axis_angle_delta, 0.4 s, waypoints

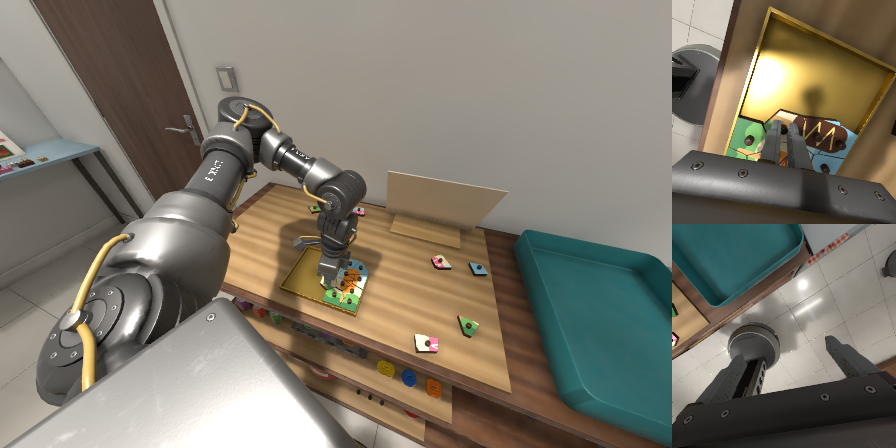R 421 -426 321, 0 0 -100, 0 -100 0, 110. L 400 328 44, -6 11 -99, 88 47 0, 10. Base. Head 41 39. Camera 115 56 568, 59 50 -64, 65 -76 0

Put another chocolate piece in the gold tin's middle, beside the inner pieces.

right position: 0.0 0.0 0.0
left position: 0.0 0.0 0.0; gripper: 2.4
base: 0.0 0.0 0.0
